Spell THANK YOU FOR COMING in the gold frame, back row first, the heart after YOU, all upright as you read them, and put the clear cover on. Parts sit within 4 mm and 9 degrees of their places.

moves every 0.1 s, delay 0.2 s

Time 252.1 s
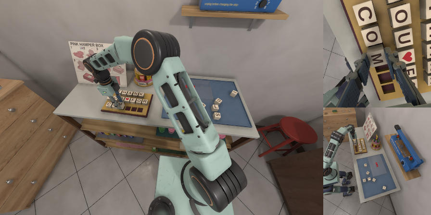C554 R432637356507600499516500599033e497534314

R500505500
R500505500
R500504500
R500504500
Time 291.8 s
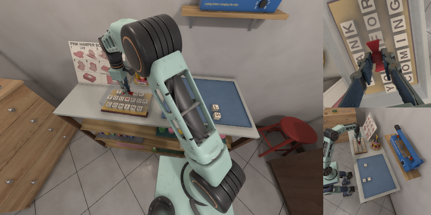C554 R443623371500600500484500401021e496525305

R499513500
R500508500
hold
hold
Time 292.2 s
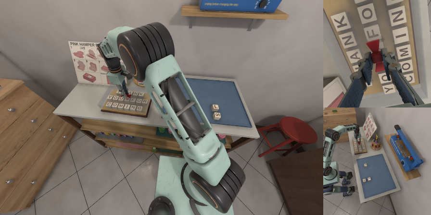C554 R440629371500600500484500401021e492529306

hold
R498500500
R496501500
hold
R499500500
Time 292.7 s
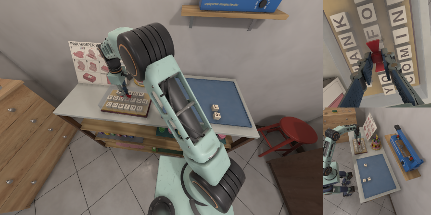C554 R440630371500600500484500401021e492530306

hold
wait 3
R501501500
R501503500
R500504500
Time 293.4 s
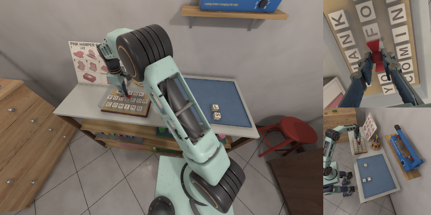C554 R439630371500600500484500401021e492530306

R500504500
R500504500
R500505500
R500506500
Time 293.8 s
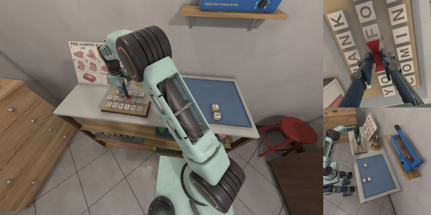C554 R440632371501600500484500401021e491531307

R500506500
R500500500500500500500
hold
hold
